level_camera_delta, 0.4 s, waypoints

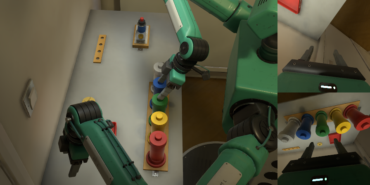R 87 873 767, -43 90 2, -6 -1 -100, 70. L -199 873 474, -31 94 -11, 34 0 -94, 71. Camera 1085, 1 76 65, 100 -1 0

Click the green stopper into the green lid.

R489454501500500500500 L500500500
